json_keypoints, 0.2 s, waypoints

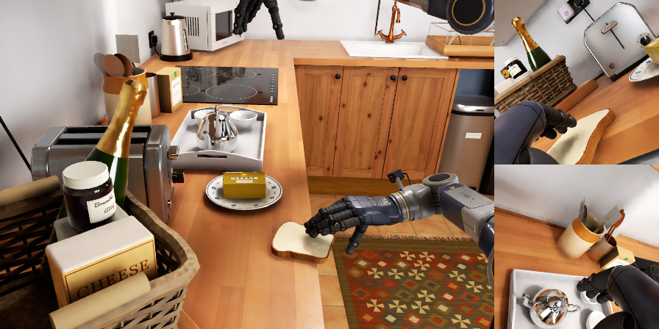R 543 -234 362, 1 3 -100, 84 -54 -1, 96, tips 15 -12 123, 21 106 124, 4 106 125, -13 107 122, -28 104 102. L 377 39 2, 60 12 -79, -76 -23 -61, 96, tips 15 12 123, 21 -105 125, 4 -106 125, -12 -107 122, -28 -105 102. Camera 498 780 519, 6 -90 -43, -100 -7 1
{"right": {"points": [542.3, -237.3, 481.8, 494.6, -203.0, 362.1, 592.4, -265.4, 361.5], "thumb": [14.9, -12.0, 123.1], "index": [21.1, 105.6, 124.2], "middle": [3.9, 106.3, 125.3], "ring": [-12.6, 106.7, 121.6], "little": [-28.2, 104.3, 102.2]}, "left": {"points": [304.0, 24.4, 96.6, 332.7, 25.7, -33.5, 420.4, 51.9, 37.8], "thumb": [14.8, 12.3, 122.9], "index": [21.3, -104.8, 124.6], "middle": [4.0, -106.4, 125.3], "ring": [-12.5, -106.6, 121.8], "little": [-27.7, -104.7, 102.0]}}

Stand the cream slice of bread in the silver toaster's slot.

{"right": {"points": [542.1, -237.3, 481.8, 494.6, -203.1, 362.1, 592.3, -265.5, 361.6]}, "left": {"points": [302.2, 23.4, 93.8, 340.9, 29.7, -30.4, 414.7, 52.9, 35.2], "thumb": [14.8, -2.7, 124.8], "index": [21.3, -94.3, 125.6], "middle": [4.0, -96.4, 125.3], "ring": [-12.5, -96.6, 121.8], "little": [-27.7, -97.2, 106.0]}}
